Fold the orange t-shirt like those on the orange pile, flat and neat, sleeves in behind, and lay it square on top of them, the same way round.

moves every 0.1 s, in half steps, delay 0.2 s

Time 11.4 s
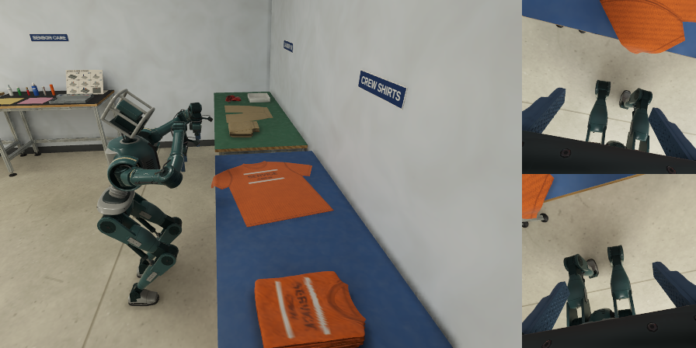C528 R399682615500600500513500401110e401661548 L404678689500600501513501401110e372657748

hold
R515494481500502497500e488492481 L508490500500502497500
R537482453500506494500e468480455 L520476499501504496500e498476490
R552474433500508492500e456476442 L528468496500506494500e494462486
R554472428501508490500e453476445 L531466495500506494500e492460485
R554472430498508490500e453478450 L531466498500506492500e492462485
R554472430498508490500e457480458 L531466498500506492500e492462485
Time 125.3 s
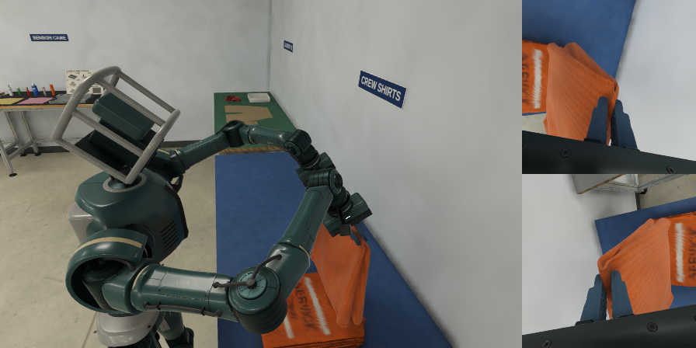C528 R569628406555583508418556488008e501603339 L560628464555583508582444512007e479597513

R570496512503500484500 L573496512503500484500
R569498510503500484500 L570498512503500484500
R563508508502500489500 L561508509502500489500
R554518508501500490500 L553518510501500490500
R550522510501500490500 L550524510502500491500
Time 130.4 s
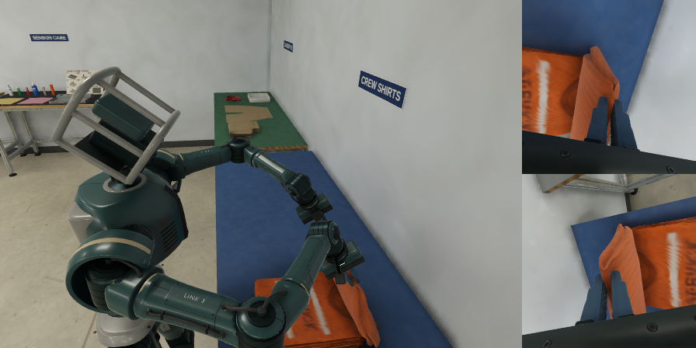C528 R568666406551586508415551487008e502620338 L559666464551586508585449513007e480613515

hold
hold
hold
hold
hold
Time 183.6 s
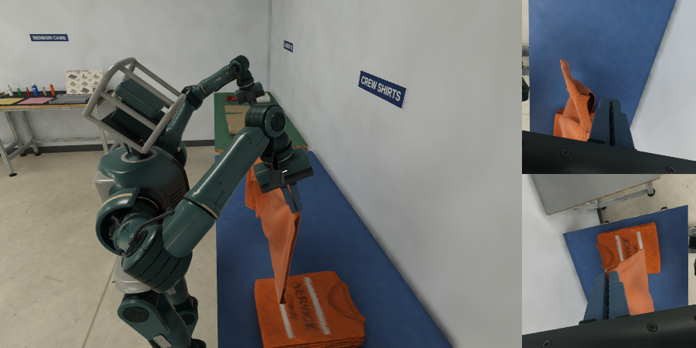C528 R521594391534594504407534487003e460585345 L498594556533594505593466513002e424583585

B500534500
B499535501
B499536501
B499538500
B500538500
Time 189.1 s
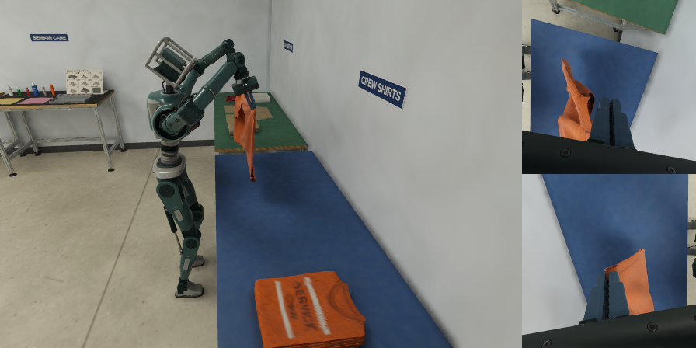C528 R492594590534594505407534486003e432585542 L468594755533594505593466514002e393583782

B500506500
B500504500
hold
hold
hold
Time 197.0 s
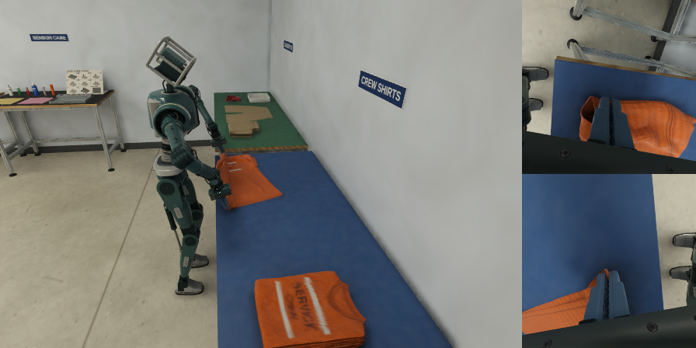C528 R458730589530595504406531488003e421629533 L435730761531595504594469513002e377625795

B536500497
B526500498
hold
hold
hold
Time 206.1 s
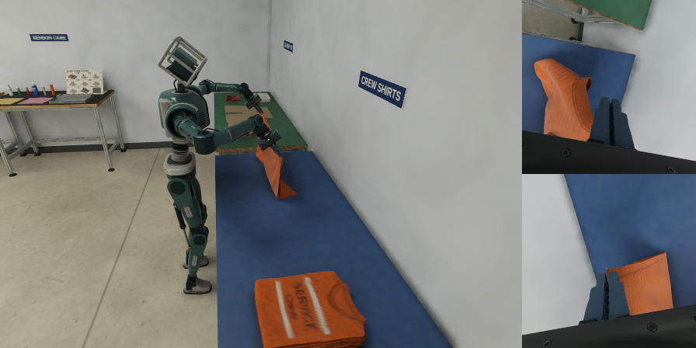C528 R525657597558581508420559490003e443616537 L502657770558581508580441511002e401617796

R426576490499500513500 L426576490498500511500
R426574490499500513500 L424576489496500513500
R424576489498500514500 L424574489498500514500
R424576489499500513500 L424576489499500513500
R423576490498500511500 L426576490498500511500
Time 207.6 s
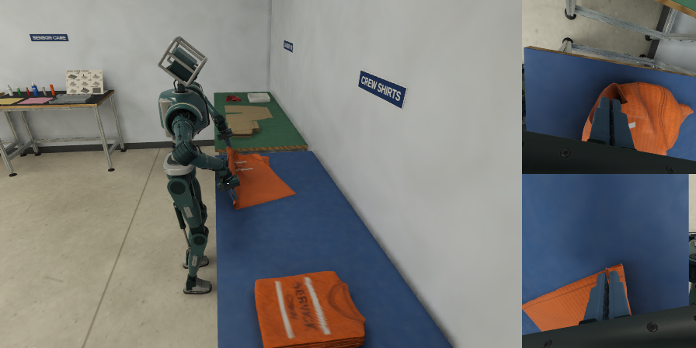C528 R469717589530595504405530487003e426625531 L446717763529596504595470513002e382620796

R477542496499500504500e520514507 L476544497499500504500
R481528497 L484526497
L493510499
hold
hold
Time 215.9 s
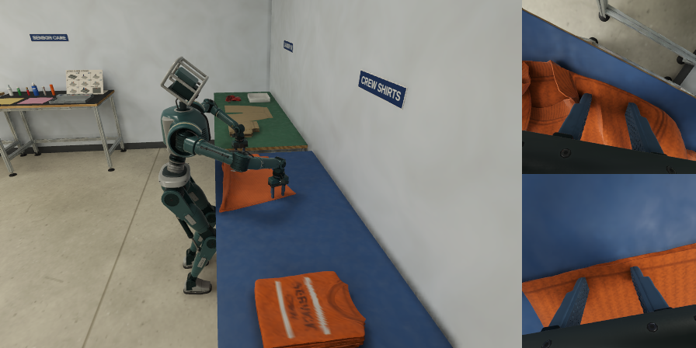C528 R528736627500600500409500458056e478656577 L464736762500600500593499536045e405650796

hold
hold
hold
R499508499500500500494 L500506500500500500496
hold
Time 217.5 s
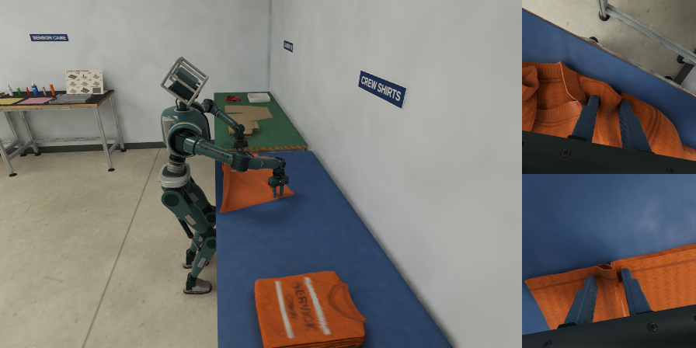C528 R528736627500600500410500457033e478656577 L464736761501600500593499536027e405650796

hold
hold
hold
R499508499500500500494 L500506500499500501495
hold
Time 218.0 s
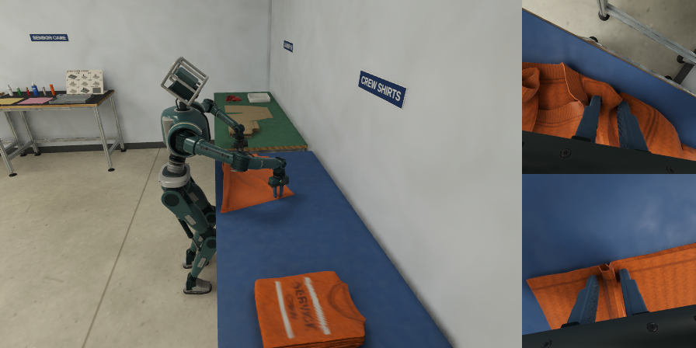C528 R528736627500600500410500457028e478656578 L464736761501600500593499536023e404650796

hold
hold
R499508499499500501494 L501506501501500501495
hold
hold
hold
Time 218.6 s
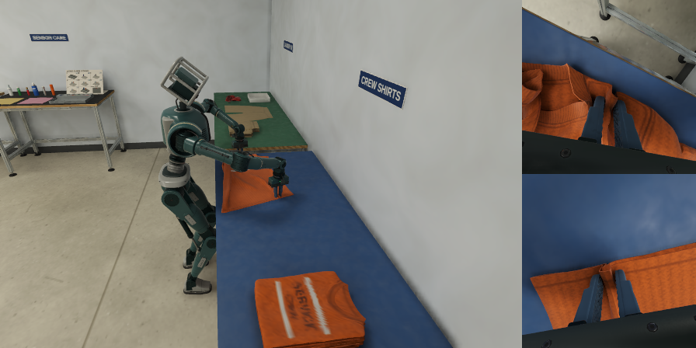C528 R528736627500600500410500457017e478656577 L464736761500600500593500536013e405650796

R500508500500502500494 L499506501500500500496
hold
hold
hold
R499508499499498501496 L499506501500500500497
hold
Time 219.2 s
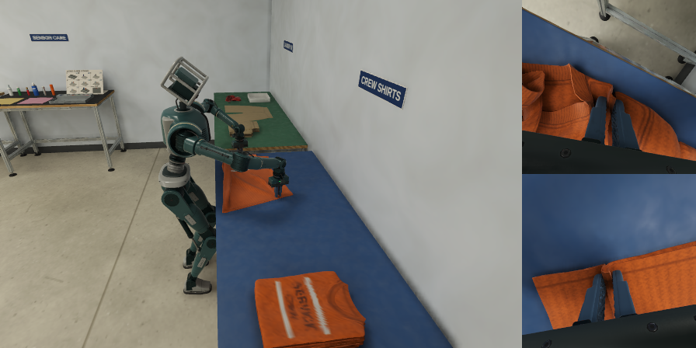C528 R528736627500600500409500458012e478656577 L464736761500600500593500536009e405650796

R500508500500500500500 L500506500500500500503
hold
L500506500501500501495
hold
hold
hold
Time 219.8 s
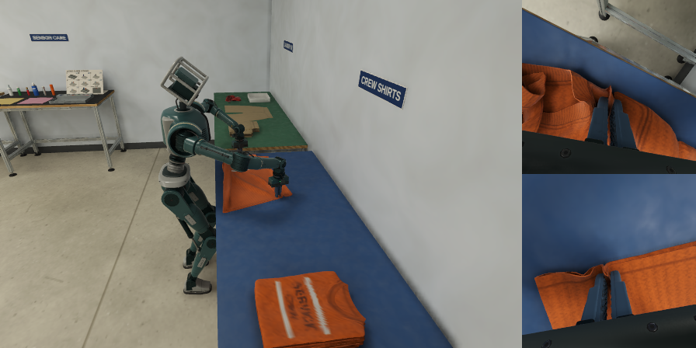C528 R528736627500600500410500457007e478656577 L464736762501600500593499536005e404650796

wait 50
R497492497 L500490503499498501500
R497478495 L500474503
R497466495500502500495 L503464503500496500500
R495462493 L503462503
R495462493500502500500 L503462503500496500500
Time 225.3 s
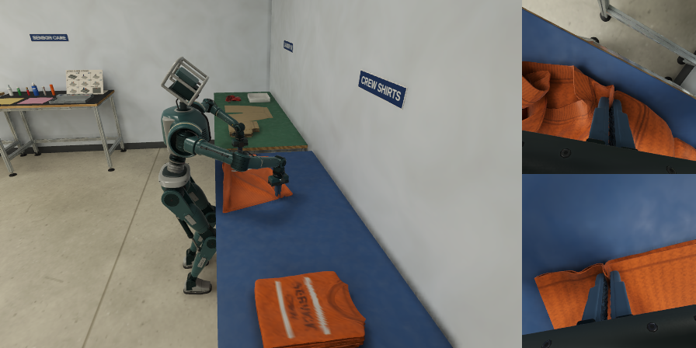C528 R528733626500600500409500458006e477655576 L464733762500600500593500537003e404649796

R495460493500502500500 L503458503500496500500
R491440489500504497500 L507440501501500496500
R485418484503506494500 L511420502502504491500
R482406481504508493500 L513408501502506491500
R482408481504508493500 L513408501504506493500
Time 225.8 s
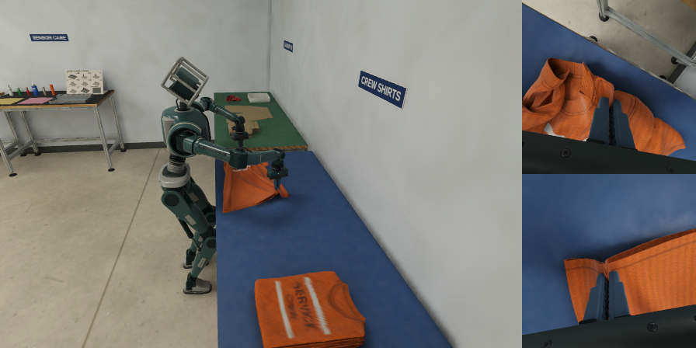C528 R525719624502600500408502460004e476649571 L466719763502600501592498539003e400646796

R482408481502508491500 L514408499504508493500
R482408481502506491500 L513408501504508493500
R481406483502506491500 L513408501502506491500
R482406481504508493500e471460469 L513408501504506490500
R482408481504508493500e484474485 L513408501505508491500e508482500
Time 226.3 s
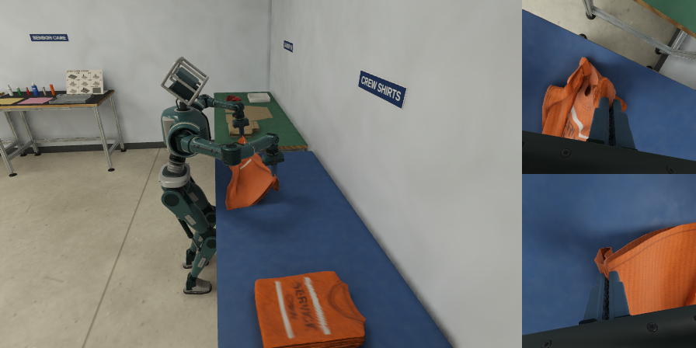C528 R520694619510599503406511466004e469639559 L469694763510599503594489533003e397642797

R482408481502508491500e475468477 L514408499504508493500
R483412483502506491500e475464480 L515412498502506491500
R485414484502506491500 L514418496502506491500
R485418487502506491500 L512418495502504491500
R486418485502506491500 L514418494502504491500
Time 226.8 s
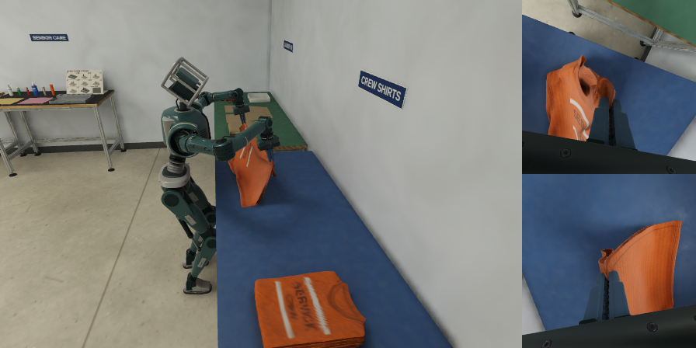C528 R515670614518598505406519473004e462630552 L472670762519598505594481526003e399638797

R485420484502506491500 L514420494504506490500
R486418482501506490500 L514418494504506490500e522470493
R486418485501506490500 L514418494502506491500
R486418485502506491500 L514418494502506491500
R486418485502504491500e484466499 L514420494501506490500
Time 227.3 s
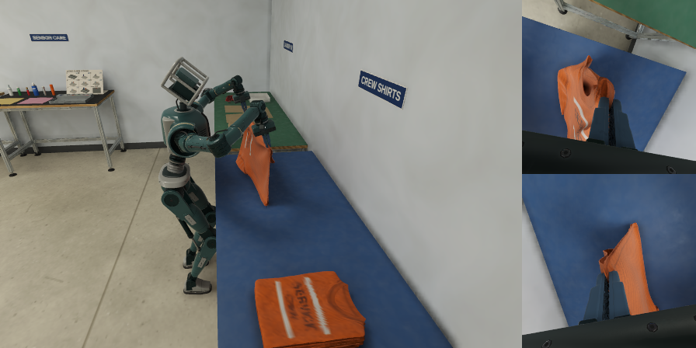C528 R511648610527596506406528478004e457624550 L476647761527596506594472521003e406632795

R486416485502504491500e486468501 L512418495502504489500
R485418484501506490500e489470503 L511418494504504490500e519458485
R488418484501506490500e490470505 L514418494504506490500e513448482
R491416484502506489500e483460507 L514416491502504489500e506444481
R494414486502504489500e475452507 L511414491502504489500e500442479
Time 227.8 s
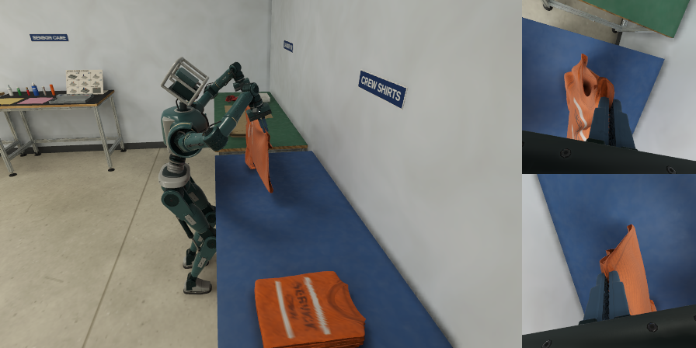C528 R507628607534594506408535482004e454616550 L479628759535594506592465517003e413623792

R495414485501504487500e469446510 L511414491504504487500e497440476
R495412485501504487500e468448512 L512414492502504486500e494440473
R496412486502504486500e477456514 L511414491502502486500e496444472
R496418486502504486500e485466516 L511418491504502487500e504452471
R498450490e493480510 L508450494502502491500e506472481
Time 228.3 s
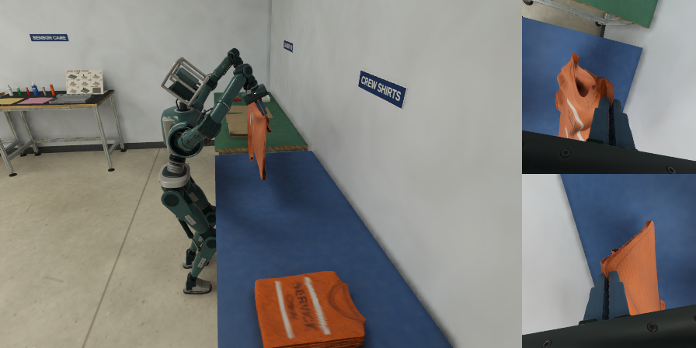C528 R505602602545589507412546487004e447603552 L482602756546589506588454512003e413608786

L504482498
hold
hold
hold
hold
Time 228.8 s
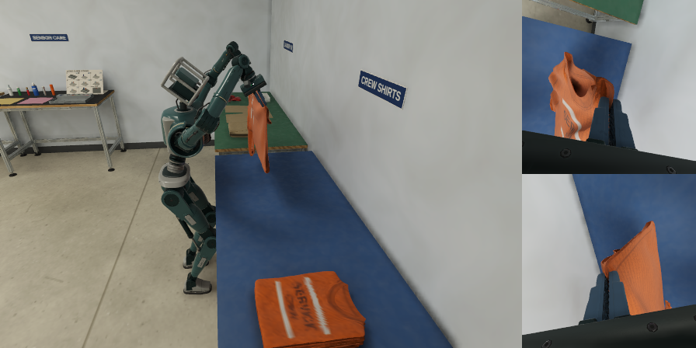C528 R505594601549587506414550488004e446599554 L483593755550586506586450511003e414601781

hold
hold
hold
hold
R500498500
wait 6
R540502503501500493500 L540502506501500493500
R580506510502500486500 L580504513502500486500
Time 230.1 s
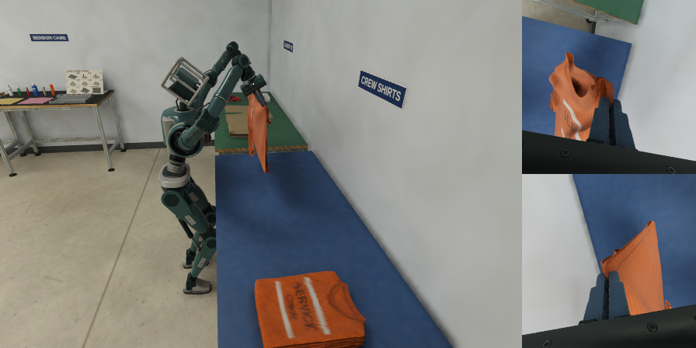C528 R505593601549587506414550488004e446598555 L483594755550586506586450511003e414601782

R601510513502500483500 L600508514503500481500
R600508514502500480500 L599508516503498481500
R594504515503500479500 L594504515503498481500
R596504513502500480500e527504524 L594504515505500480500
R597506512502500480500e527502527 L597504514505500480500
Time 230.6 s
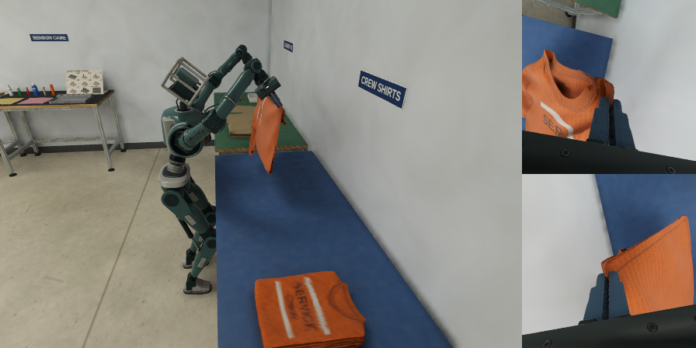C528 R526595604560580508421560489004e452600559 L505595758560580508579440510004e421602779

R596506513502500480500 L597506514503500481500
R590510513502500480500 L590512513503500481500e532506483
R584516511503500481500 L583516512503500481500
R581520511502500483500 L580518513503500481500
R580520510502500483500 L580518513502500483500
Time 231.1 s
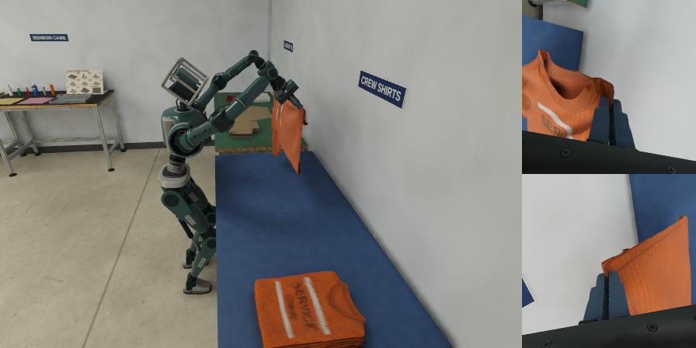C528 R551598607572569509432572490004e460602566 L529597761572569509568428508004e430603774

R581520511502500483500 L580518513502498483500
R581518511502500483500 L580518513502498483500
R579518511502500483500 L580520513505500483500
R570520509503500484500 L571520510503500484500
R521528503501500496500 L521528503501500496500
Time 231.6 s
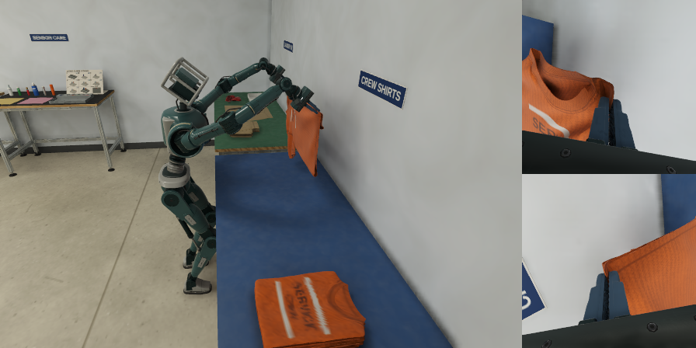C528 R572603610580558511442581492004e468606574 L551603764581558510557418508004e440607769

R468534493499502507500 L469534496499500507500
R437534489498500514500 L439536493498500514500
R431538490498500517500 L433538491498500517500
R427544488497500521500e470498452 L426546490496500523500
R416546486496500526500 L413546489494500527500
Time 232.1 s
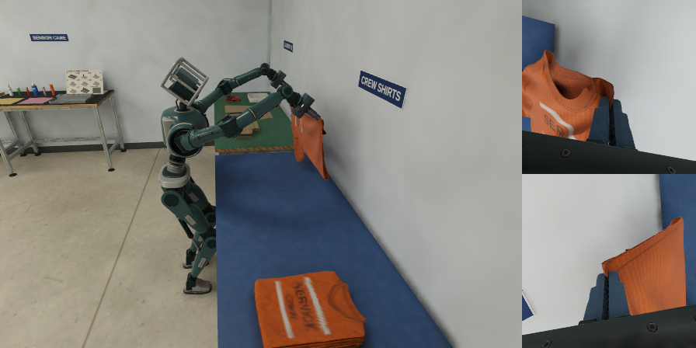C528 R570612610579561511440580492004e469610572 L549611763579560510559420507004e440611771

R404542487496500529500 L404544487496500529500
R403544486497500530500 L403546486496500529500e458502529
R406544485496502531500 L404546487495500530500e458502526
R404544487496502531500 L404544487495500530500
R402544487496500531500 L403544488496500531500
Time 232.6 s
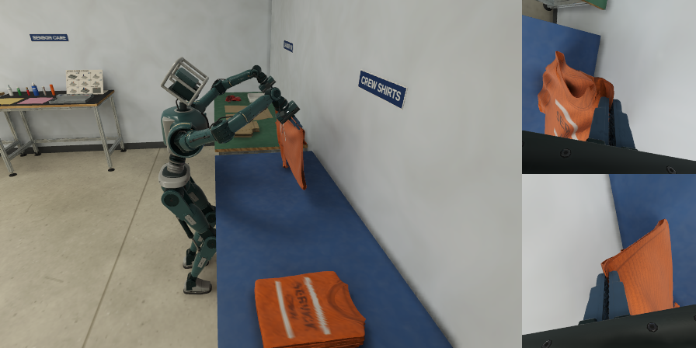C528 R548624606563577508424564490003e461611559 L526624760564577508576436509003e429613781

R403544486496500531500 L402546487496500531500
R403542486495500530500 L403544486496500531500
R403542486496500529500 L403544486495500530500
R403540486497500530500e473510473 L403542486495500530500
R403540486496500531500e473508476 L403542486496500531500
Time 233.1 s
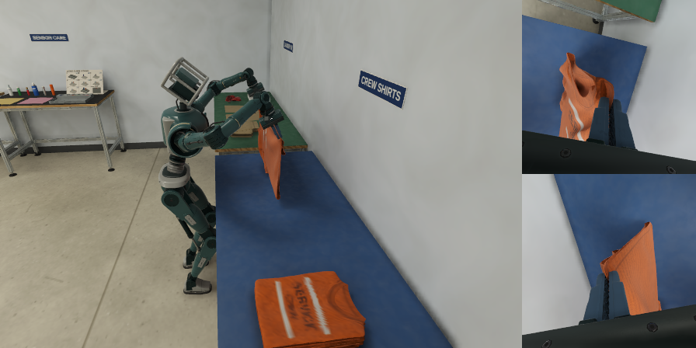C528 R522635603541591505410541488003e454615551 L501635757541591505590458511003e419617787

R402540487496500531500 L402542487496500531500
R402542487496500531500 L402542487496500531500e465516515
R400546486495500533500 L400546486496500531500e467518513
R399550484495500533500 L399550484496500534500e467522513
R399550484495500536500 L397552486495500536500e467528513
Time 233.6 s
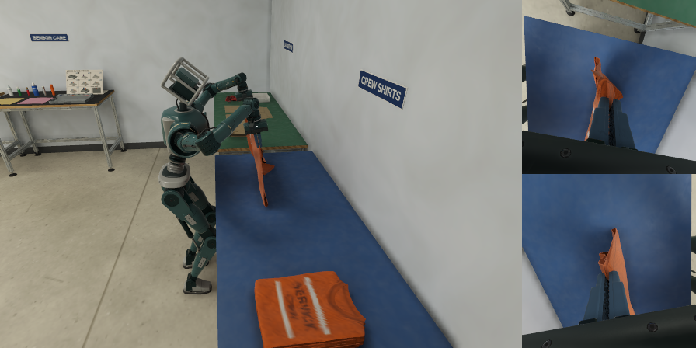C528 R497647600516599502402516487003e447619543 L476647754516599502598483512003e410622792

R397550486495500536500 L397550486495500536500e465526512
R397550486495500536500 L397550486495500536500
R397548486495500536500 L397550486495500536500
R399548484495500536500 L399550487495500536500
R400546486495500536500 L402548487496500534500
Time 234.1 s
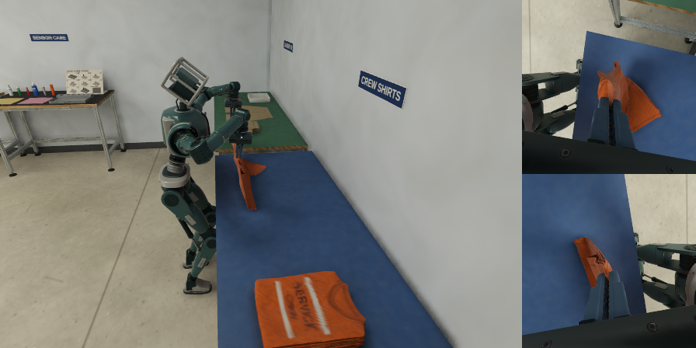C528 R473659596489599498401489487003e440626537 L452659751489599499599511513003e401629795

R412540488496500531500 L412542488496500531500
R424534489496500526500 L424536489497500527500
R437530489497500521500 L436530491496500523500
R461516495498500514500e486512495 L460516494e482506500
R486504498e494496500
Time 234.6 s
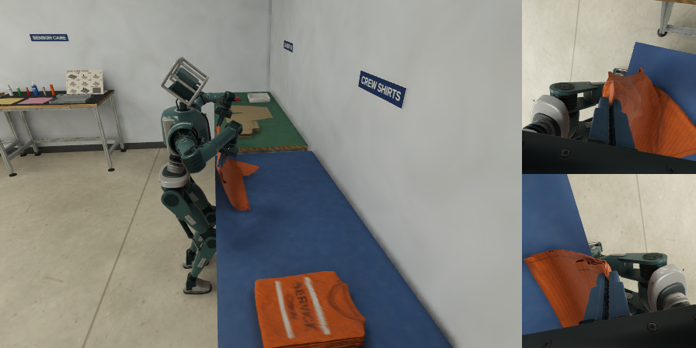C528 R449671593462593495408462488003e432634533 L428671748463593495592538512003e392637797

Re500496500 L500500500500500503500
hold
hold
hold
hold
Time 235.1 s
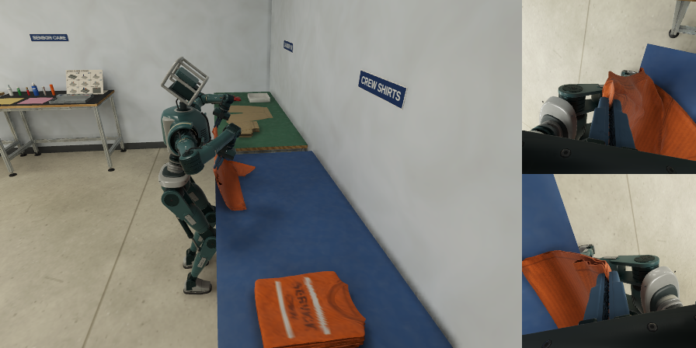C528 R444673592457590494411456488003e430635532 L423673747457590494589544512003e390639797

hold
hold
hold
hold
hold
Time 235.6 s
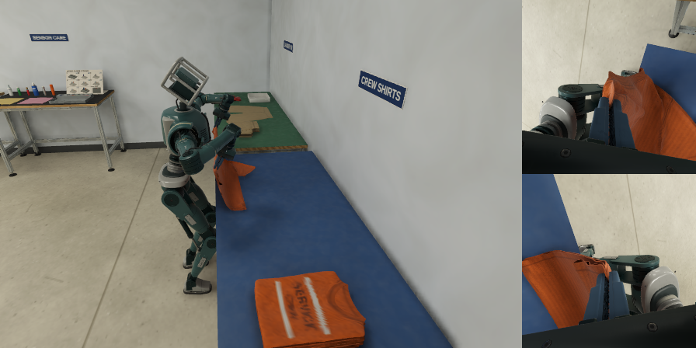C528 R444673592457590494411456488003e430635532 L423673747457590494589544512003e390639797

hold
hold
hold
hold
hold
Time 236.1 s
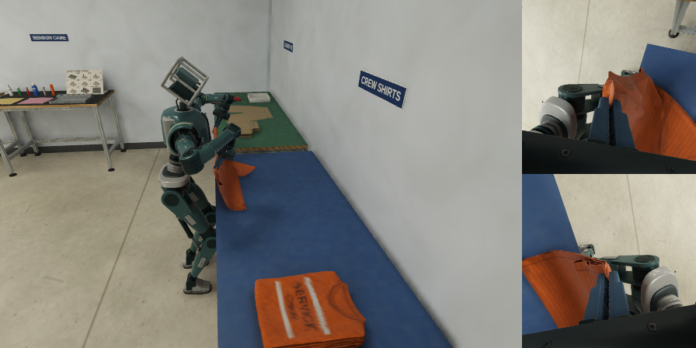C528 R444673592457590494411456488003e430635532 L423673747457590494589544512003e389639797

R520510502500496497500 L503508500500498497500
R539518505501494496500 L506516503501494493500
R546522506503492494500 L507520501501494493500
R546522506501494493500 L510522501503494494500
R548534506500496494500 L527534503501496496500
R556546507501498496500 L548546506500498497500
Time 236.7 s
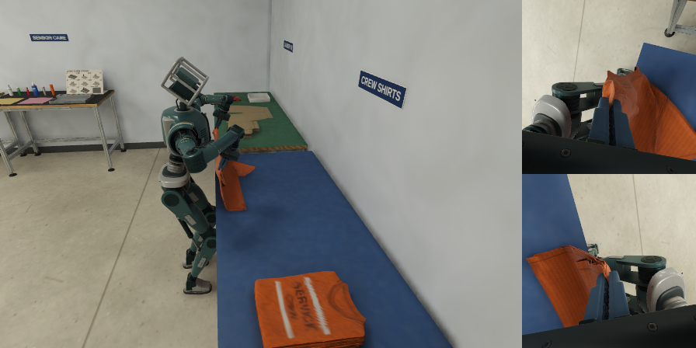C528 R451676593459591493410459485003e434634533 L424676747461592493590540514003e388640797

R560552508 L559552510501500499500
R558550507500500497500 L559550510503500497500
R556550507e539496522 L557550508e542482498
R556550507 L557548508
R557548508 L559548510
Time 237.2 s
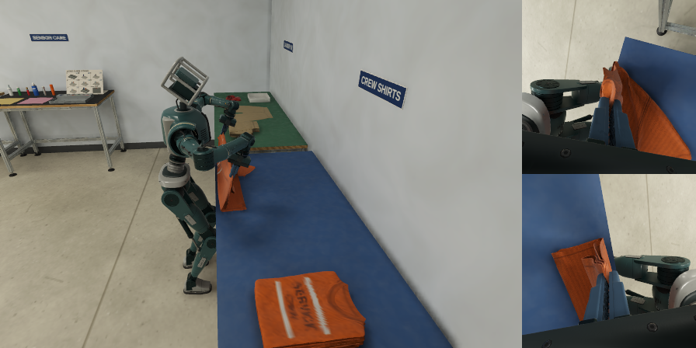C528 R465688595462592493409462483003e443634538 L436688749463593494591538517003e396638797

R557548508 L559548510
R557548508 L557548508
R553546507 L553546507
R533528502 L533528505
R511510499 L511508502
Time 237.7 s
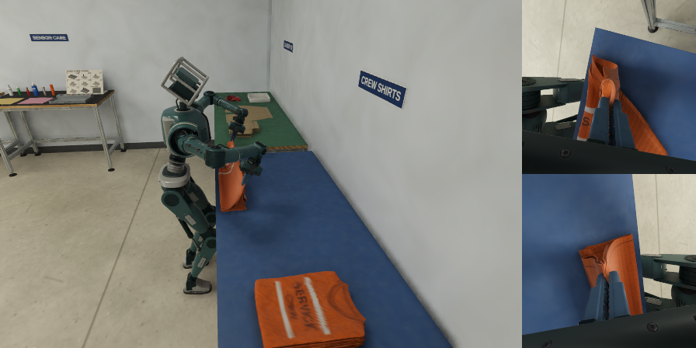C528 R481701597462592493409462483003e454635545 L452701751463593494591538517003e410635795

hold
hold
hold
hold
R500498500 L500500500
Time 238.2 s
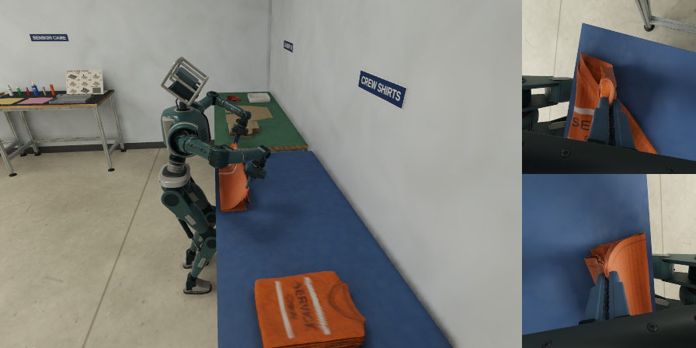C528 R485705598463593493409462483003e457636547 L456704751464593494591537517003e414635794

R500496500
hold
hold
hold
hold
